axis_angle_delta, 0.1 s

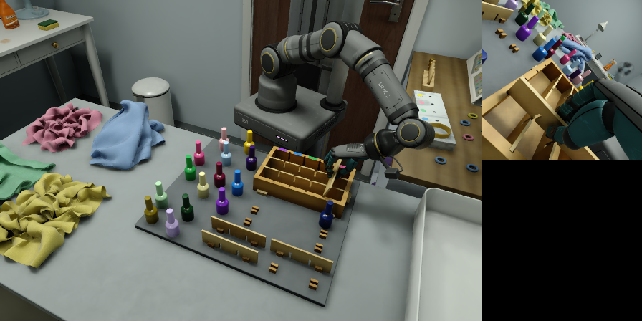R 298 353 863, 4 -21 -98, 29 -93 21, 1, tips 13 32 104, 18 45 105, 3 45 105. Base. Camera 948 589 1439, -59 -50 -64, -65 76 1

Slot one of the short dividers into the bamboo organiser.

position: 0.0 -0.5 -0.2; rotation: 0.97 0.24 0.00 6.6; gripper: 0.0; thumb: 0.1 0.4 -0.1; index: 0.0 -0.3 0.0; middle: 0.0 -0.1 0.0
base: 0.0 0.0 0.0
